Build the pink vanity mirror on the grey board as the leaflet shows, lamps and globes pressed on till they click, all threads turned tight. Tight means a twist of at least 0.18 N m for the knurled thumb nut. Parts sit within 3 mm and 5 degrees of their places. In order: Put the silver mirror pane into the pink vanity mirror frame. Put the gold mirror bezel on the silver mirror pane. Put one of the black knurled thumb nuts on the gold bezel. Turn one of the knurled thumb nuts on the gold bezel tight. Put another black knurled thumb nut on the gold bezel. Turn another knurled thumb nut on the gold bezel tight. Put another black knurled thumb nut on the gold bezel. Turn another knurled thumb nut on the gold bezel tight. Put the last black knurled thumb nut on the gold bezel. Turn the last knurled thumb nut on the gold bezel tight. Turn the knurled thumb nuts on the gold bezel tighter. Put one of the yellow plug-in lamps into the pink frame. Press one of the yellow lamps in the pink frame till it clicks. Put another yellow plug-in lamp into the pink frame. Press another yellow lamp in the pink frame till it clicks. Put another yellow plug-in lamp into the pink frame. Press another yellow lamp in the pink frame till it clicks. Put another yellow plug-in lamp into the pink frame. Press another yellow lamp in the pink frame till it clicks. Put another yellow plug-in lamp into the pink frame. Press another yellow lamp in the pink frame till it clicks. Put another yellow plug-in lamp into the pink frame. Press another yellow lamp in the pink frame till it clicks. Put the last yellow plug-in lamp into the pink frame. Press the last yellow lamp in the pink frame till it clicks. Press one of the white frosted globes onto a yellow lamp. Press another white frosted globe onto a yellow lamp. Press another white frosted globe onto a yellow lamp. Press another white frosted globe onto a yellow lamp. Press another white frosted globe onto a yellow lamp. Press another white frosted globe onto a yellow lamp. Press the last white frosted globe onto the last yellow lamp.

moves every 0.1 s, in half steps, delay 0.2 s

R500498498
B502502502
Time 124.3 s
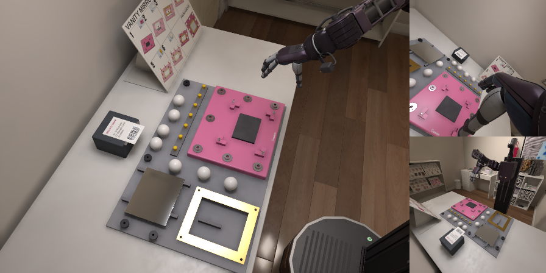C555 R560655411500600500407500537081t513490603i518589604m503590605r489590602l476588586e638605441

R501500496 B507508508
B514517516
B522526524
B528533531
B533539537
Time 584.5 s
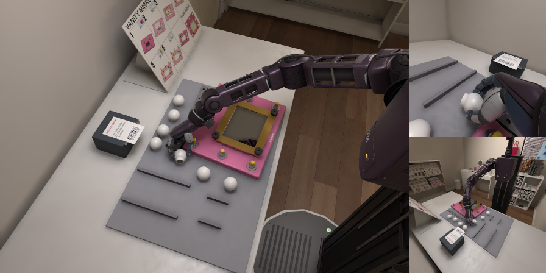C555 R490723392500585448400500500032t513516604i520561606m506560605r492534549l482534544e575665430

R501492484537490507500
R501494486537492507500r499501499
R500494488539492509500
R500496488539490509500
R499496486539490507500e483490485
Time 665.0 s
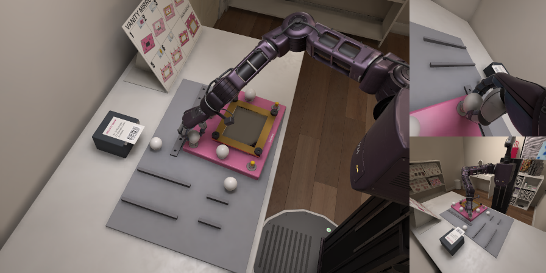C555 R501712403500600500403500476032t512515604i520559605m506561605r492536547l482535543e574642444

R553472475500478500500
R573480469500470500500e530476524
R584486465500466500500e531474522
R587492461500464500500e532482522
R587498461500464498500e529494520
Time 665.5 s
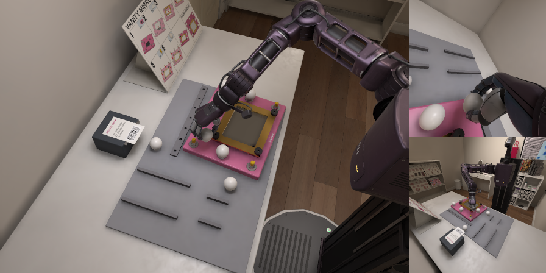C555 R513704398499600500409499459032t512516604i520559605m506561605r492536547l482535543e579636449

R586506463500464498500e529502520
R586514463500464498500e522502514
R586520463500464498500
R582522462500466500500m498482493
R565520469500474500500
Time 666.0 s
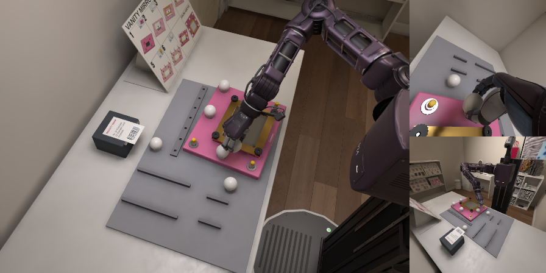C555 R535705389500600500426500432032t512516604i520559605m506561605r492536547l482535543e587634454

R547514478498482498500
R525508488498490498500
R509502494
Rt503528491i498486496m501486495
Rt502526492i498487496m501487495
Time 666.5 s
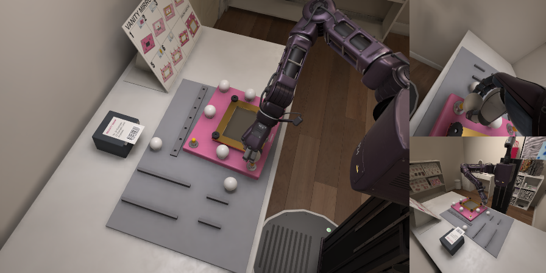C555 R548709383500600500440499420032t512516604i521559605m504560605r492536547l482535543e589637456

R500502498
R501516496
R503530493
R501534492
R501534494
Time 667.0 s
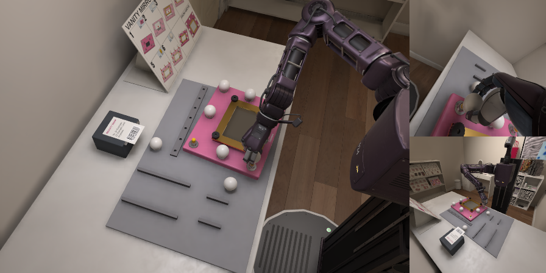C555 R548711383500600499440500420032t512515604i520559605m505561605r492536547l482535543e589638456

R501530496
R503524496
R502522498
R502522498t502529492
R500522500t503532490i498486496m500486495
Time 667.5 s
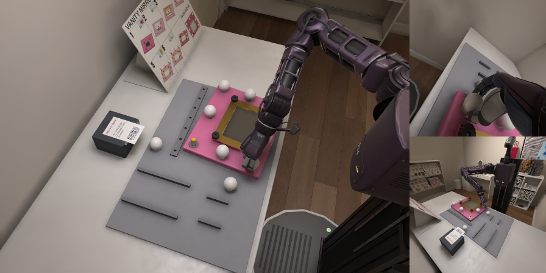C555 R548718382500600499440499420032t512515604i520559605m505560605r492536547l482535543e588645455

R500518500t505536488i498484496m500484495
R500504500t505537487i498483495
R500490500m500484494
R500490500m500483494
hold
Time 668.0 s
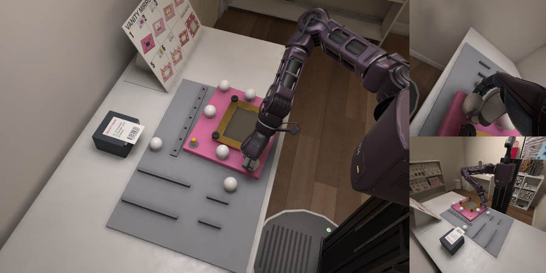C555 R548718382500600500439500420032t511515604i520559605m505560605r492536547l482535543e588646455

R502496498t504529491i498486496m500486495
Rt503526493i498488497m499487496
R500496498
R500482498e498480500
R500464498
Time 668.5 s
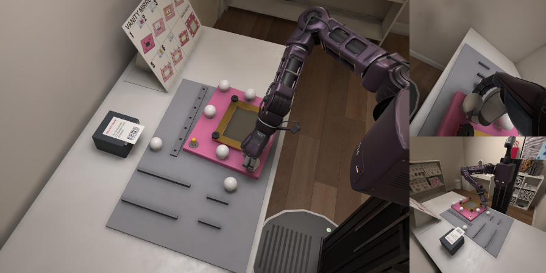C555 R548717382500600499440500420033t512515604i521559605m505561605r492536547l482535543e588644455

R502454500
R505454507500498500500
R514468533500490500500
R525486562500484500500e562472528
R531498583500482500500t503528492i498486496m500486495e592502540
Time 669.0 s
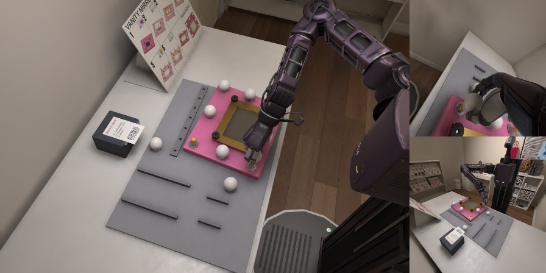C555 R549707384500600499441499419032t512515604i521559605m504560605r492536547l482535543e590637456

R538504592500478500500t504532490i497485495m500485494e605522538
R539504595502476500500t504535488i497483495m500483494e601526527
R537504594502476498500t504536487i497482494m500482493
R537502594500476498500
R537502594500476498500
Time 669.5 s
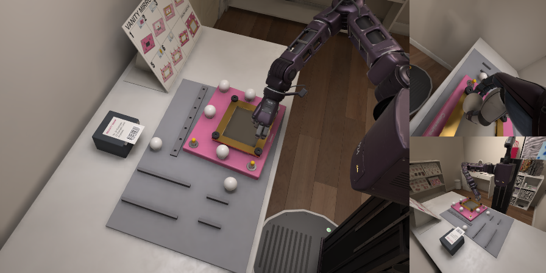C555 R558707407499600500456499410032t512515604i520559605m504560605r492536547l482535543e612636464

R539504595502476500500
R537506594502476498500
R537506594502478498500
R536506590502478498500
R529504573502482498500
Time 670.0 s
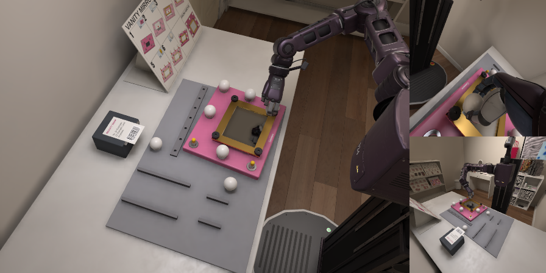C555 R568708432499600499476499403032t512515604i520559605m504560605r492536547l482535543e630640466

R521504553502488498500
R509502528502494498500
R502500509t503533489i498484495m501485494
Rt502526493i498487497m501488496
hold
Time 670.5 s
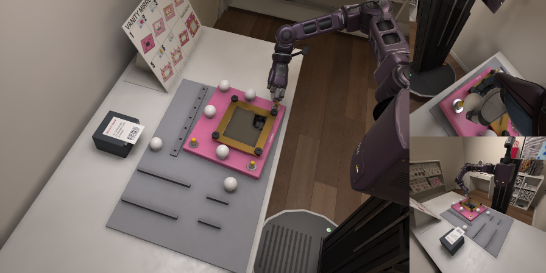C555 R573709447499600499487499401032t512515604i520559605m504560605r492536547l482535543e635641465

hold
R505500497m500487495
R507500493
R505500495500502500500
hold
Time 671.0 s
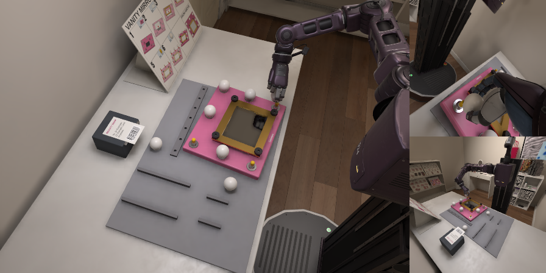C555 R574709446500600500487500401033t511515604i520559605m505560605r492536547l482535543e635641465

hold
R503514494
R508530491e493500503
R508536491
R505532493
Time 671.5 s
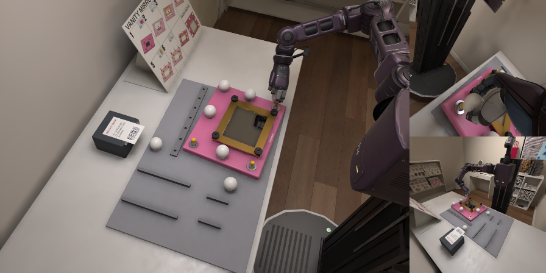C555 R575711446500600500487500401033t511515604i520559605m505560605r492536547l482535543e636642465

R503528494
R500524498
R500524498
R500530500t503531491i499487496m500487496
R500530500t504535488i499486495m500487496
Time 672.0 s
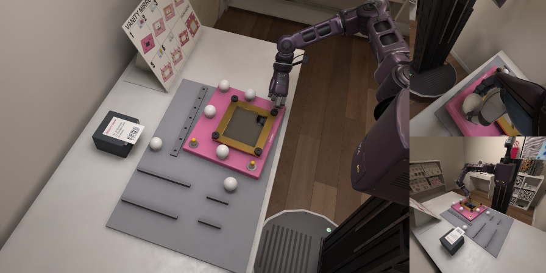C555 R576717445499600499487499401032t511514605i520558605m505559604r492536547l482535543e634642466

R500526500t505539486i498484495m500486496
R500512500
R500496500i497485495
R498494500
R498496498
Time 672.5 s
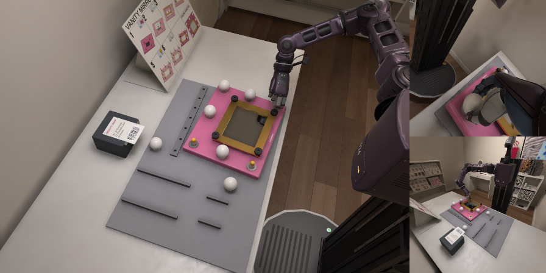C555 R576718445498600498487498401032t511514604i520558605m505559604r492536547l482535543e634642466

Rt504529492i498487496m500486496
Rt504526493i498488496m500487496
R500496498
R500486498t503527493
R500472498
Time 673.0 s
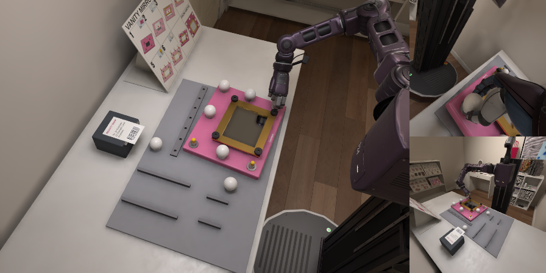C555 R576717445500600500487500401032t512515604i520559605m505560605r492536547l482535543e634642466

R500460498
R498458498500498500500
R496472497500492500500
R496488499500484498500
R496500501500484498500
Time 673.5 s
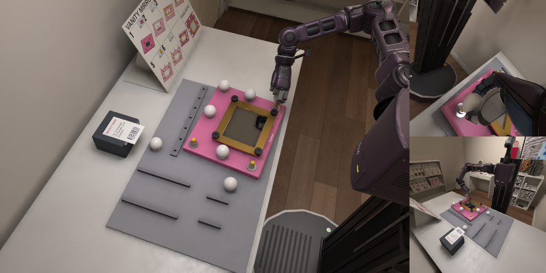C555 R576709445499600500488500401032t512514605i520559605m505560605r492536547l482535543e637641465

R496506499500488500500
R498506498500492500500
hold
hold
hold
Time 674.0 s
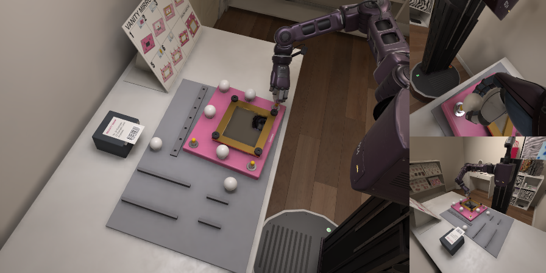C555 R575709445500600500499500400032t512514605i520559605m505560605r492536547l482535543e633641466

R500516498
R503534496
R503538496t501527492i499488497m500487494
R502532498e483500503
R500528498e488500500
R500526498e490504500
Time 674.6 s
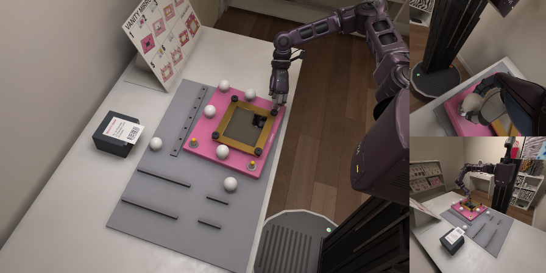C555 R576715445500600500499500400032t512514605i520559605m505560605r492536547l482535543e632642466

R500526498t504529492i497488497
R500534500t505533490i497487496m499487497
R500534500t505536487i497485495m499486496
R500530502t506538486
R500514502m500485496
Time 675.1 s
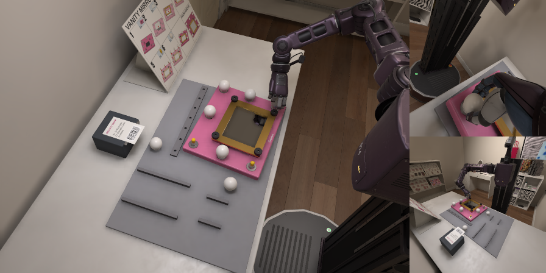C555 R576718444499600498499498400032t511514604i521557605m505559603r492536547l482535543e629642466

R500496502m500485496
R500494500
hold
Rt504528492i497486496m500486495
Rt504526493i498487497m500487496
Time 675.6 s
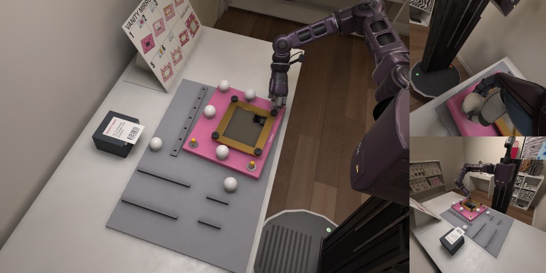C555 R576717445500600498499498400032t511516604i521559605m505560605r492536547l482535543e631642466

R498498498
R498496498
R500480498
R500464498
R499454496
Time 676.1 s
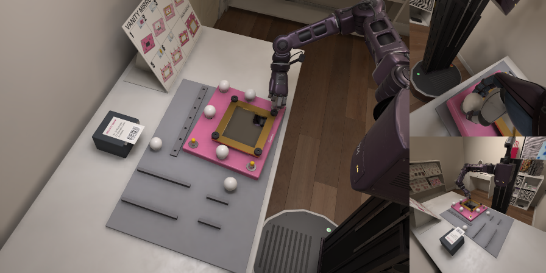C555 R576717445500600500499500400032t511515604i521559605m505560605r492536547l482535543e631642466

R496452489500502500500
R484466465500510500500
R473482438500518500500
R464492418500524500500
R458496407500528500500t503530491i497486496m500486495e467492502
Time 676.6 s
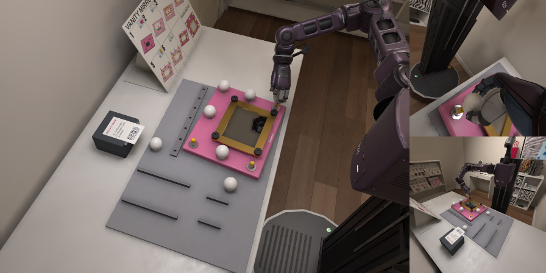C555 R574707442500600500496500400032t511515604i521559605m505560605r492536547l482535543e634640466

R459498403498528500500t503533489i497484495m500484494
R459500403498528500500t504536487i497482494m500482493
R457502403500530502500
R457504403500530502500
R457508401500530502500
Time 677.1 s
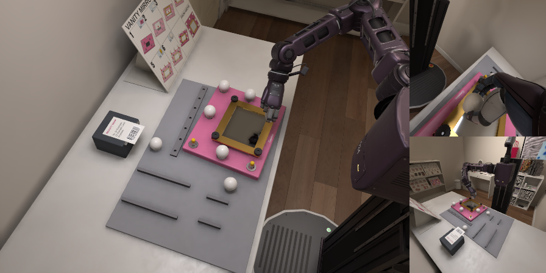C555 R564706419501600500472500404032t510515604i521559605m505560605r492536547l482535543e624639466

R459510403500530500500e410496481
R459510403500528500500e405504474
R462510408498526502500
R470506423498522502500
R477504447500516502500
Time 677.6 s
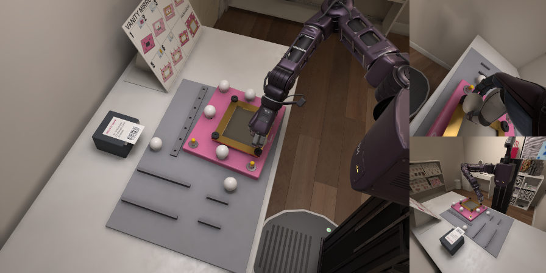C555 R554707396501600501450501413032t510515604i521559605m505560605r492536547l482535543e602638462

R487502469500510502500t505533489i497485495m500484493
Rt505529491i498487496m500485494
Rt504526493i498488497m500487495
hold
hold
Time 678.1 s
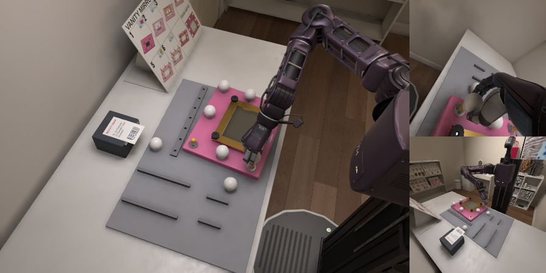C555 R548709382500600500438500422032t511515604i520559605m505560605r492536547l482535543e591644457

hold
R500502498
hold
hold
hold
R500518498
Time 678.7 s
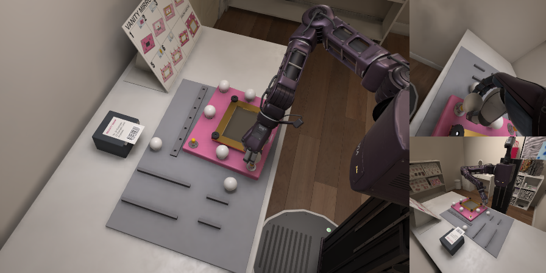C555 R548709382500600500438500422032t511515604i521559605m505560605r492536547l482535543e591644457

R501536496
R501540496
R501534496
R500528498
R502526498
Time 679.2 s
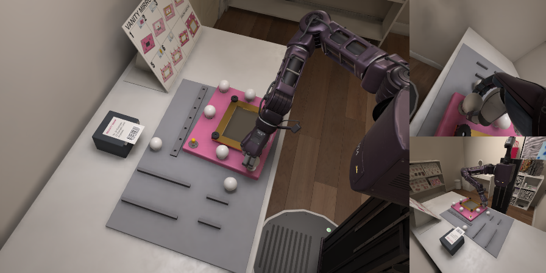C555 R548716382500600500438500422032t511515604i521559605m505560605r492536547l482535543e590648456

R502524498
R502530498t504530491i498487496m499485494
Rt505534489i497485496m499486496
R502524500500500498500t506537487i497484495m500485495e498506498
R502506502
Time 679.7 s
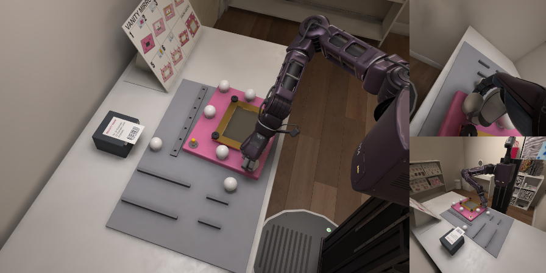C555 R548719381499600500438499422032t510514604i521557605m505559603r492536547l482535543e590651455

R500488500
R500488500
Rt505533489i498485495m499485495
R502496498t503527493i498488497m499488497
hold
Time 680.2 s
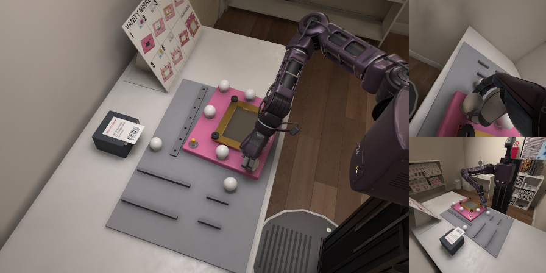C555 R548718382500600500438500422032t511515604i520559605m505560604r492536547l482535543e590649456

hold
Rt503526493
R500490498
R500470498
R498454498
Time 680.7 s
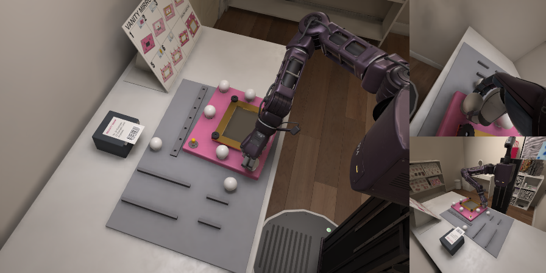C555 R548717382500600500438500422032t511515604i520559605m504560605r492536547l482535543e590649456

R494448501500502500500
R474454509500506500500
R443468524500514500500
R417480533500520500500
R403486539500524500500
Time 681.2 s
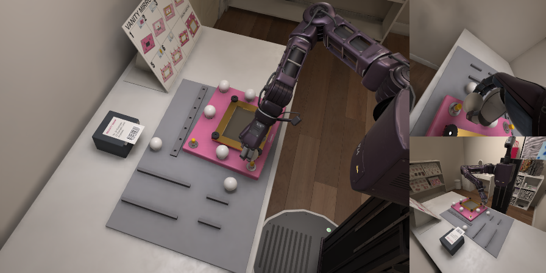C555 R544706384500600499435499424032t511515604i520559605m504560605r492536547l482535543e591642457

R399494540500524500500t502529491i498485495m501485494
R397504542502524500500t503532489i498483494m501484493e464492477
R399514542502524500500t503535487i498482494m500482492e458500474
R401522543502524500500e461510470
R414524537502522502500e465520471
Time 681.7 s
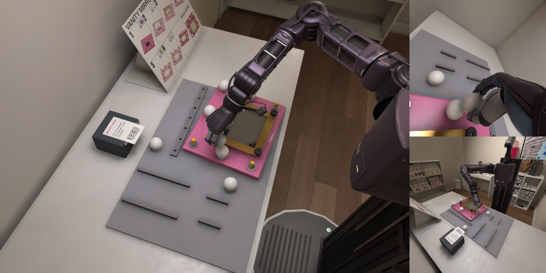C555 R518704395501600500421500439032t510515604i520559605m505560605r492536547l482535543e584639452

R434518528502516502500t506535488e474518477
R461512515502510502500e484512485
R485506505e491508492
Rt506533489i498485495m501484494e496500497
Rt504526493i498488497m501488496
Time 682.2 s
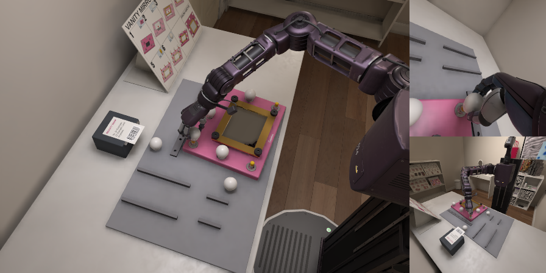C555 R500709402500600500413500451031t509515604i520558605m504559604r492536547l482535543e575642446

R500498498t504526493
hold
Rm499487495
hold
hold
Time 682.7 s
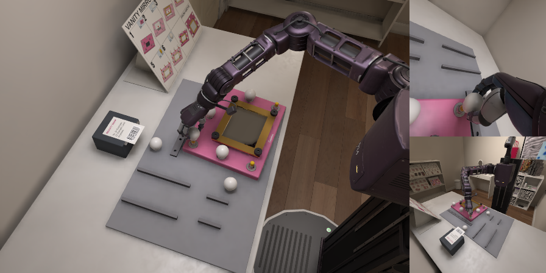C555 R500709403500600500413500451032t510515604i521559605m505560605r492536547l482535543e575642445

R503498496
hold
hold
hold
R502516498
R503534496
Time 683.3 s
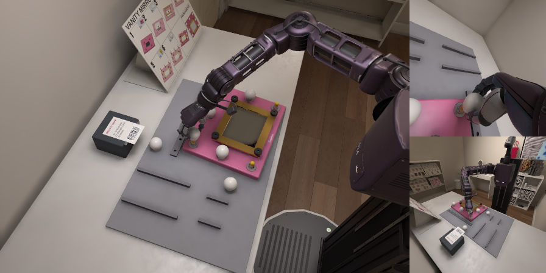C555 R500709402500600500413500451032t510515604i520559605m504560605r492536547l482535543e575642445

R503538496
R502532498
R502526498
R503526496
R503526496t505528492i498486496m500486494
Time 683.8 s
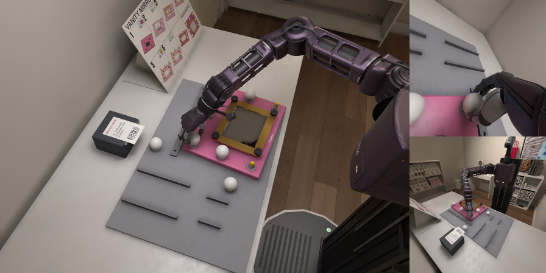C555 R501716402500600500413500451032t510515604i520559605m504560605r492536547l482535543e574646444

R502526498t505532490i498485495m500485494
R502526498t506535488i498484495m500484494
R502522498t506537487m500485496
R504504499
R504488499i497484495
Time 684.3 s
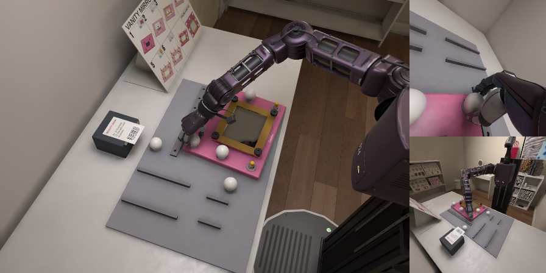C555 R501719402498600500413499452032t510514604i520558605m504559603r492536547l482535543e574649444

R502486498
Rt506532489i497484495
Rt505526493i498487497m501487496
hold
Rt505531490i498484495m500485494
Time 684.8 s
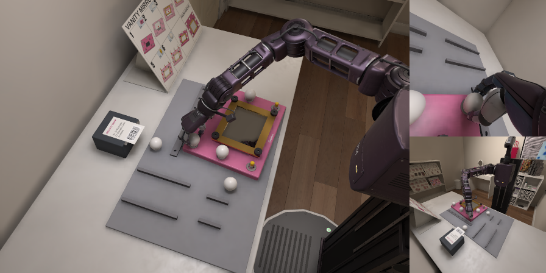C555 R501717402500600500413500451032t510516604i520559605m504560605r492536547l482535543e574647444

R502506498t505534488i498482494m500483493
R503514496t505535487i498481494m500482493e495504495
R503520496e497506495
R502520498i497482494e497508495
R502520498
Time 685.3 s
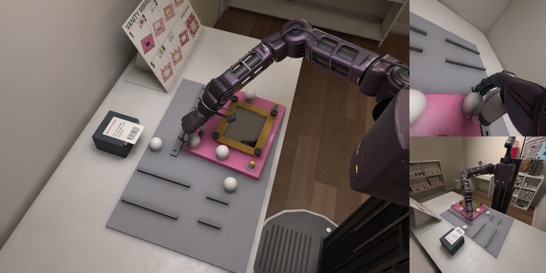C555 R501719402499600500413500451031t510515604i521559605m505560604r492536547l482535543e574648444

hold
hold
R502524498
R502530498
Rt506537487i497484495m499485495
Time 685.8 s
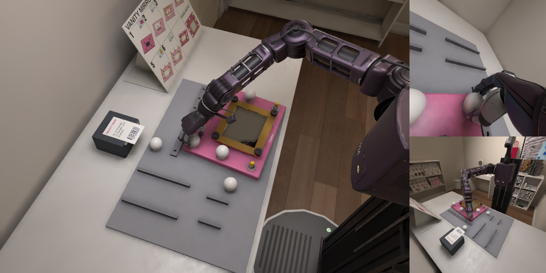C555 R501719402499600500413499452031t510515604i521558605m505559604r492536547l482535543e574648444

hold
hold
R502532500
R502536500
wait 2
R502520500
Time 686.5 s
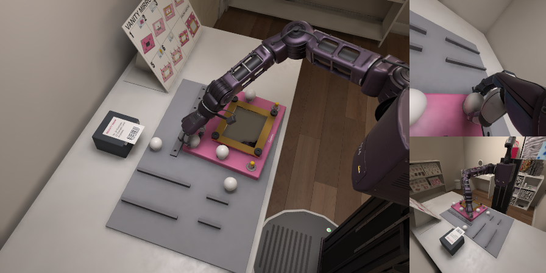C555 R501719402498600500413498452031t509514604i520558605m504559603r492536547l482535543e573648443

R500496498
R501466496t506527488i497480493m500486495
R505466495t504520493i498483495m501489497
R503478496t504518495i498485496m501491498
Rt503520493
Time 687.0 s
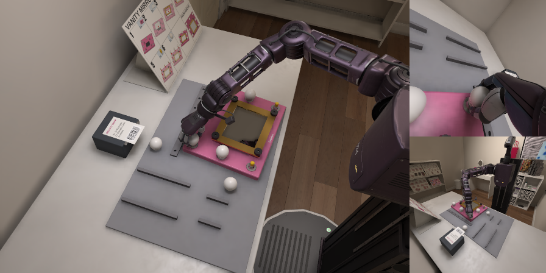C555 R501719402500600500413500451017t510525603i519555605m504554603r492536547l482535543e574648444

hold
hold
R502486498
R505474497
R511470494
